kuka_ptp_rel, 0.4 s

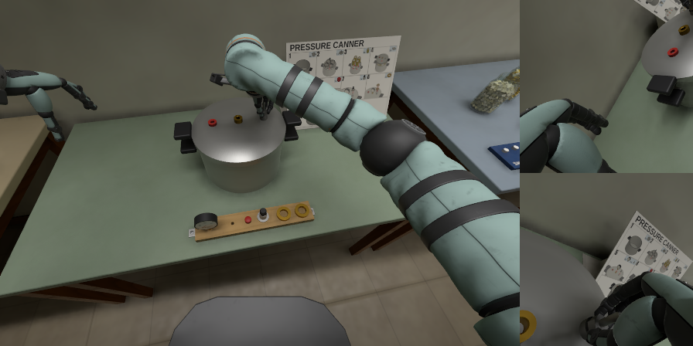R joints 86 17 -51 69 77 -128 128, 626 -9 214, 0 0 -100, 88 -48 0, 11, tips 13 28 104, 18 53 105, 4 50 105. L joints 87 108 -68 119 110 -65 46, 477 362 311, 0 0 -100, -99 17 0, 79, tips 13 6 105, 18 -85 106, 3 -85 105. Torso joints 207. Base. Head 0 45. Camera 161 3 578, 58 0 -82, 0 -100 0

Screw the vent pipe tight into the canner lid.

R: PTP_REL {A1 10.12, A2 -14.66, A3 2.94, A4 -33.43, A5 6.62, A6 -13.14, A7 30.06}
R: GRIP(0.0)
R: SET_thumb({thumb_x 0.0, thumb_y -8.2, thumb_z 3.2})
R: SET_index({index_x 0.6, index_y 4.3, index_z 1.9})
R: SET_middle({middle_x -0.2, middle_y 2.0, middle_z 1.0})
L: PTP_REL {A1 0.06, A2 -0.03, A3 0.05, A4 0.11, A5 -0.05, A6 -0.12, A7 0.20}
L: GRIP(79.1)
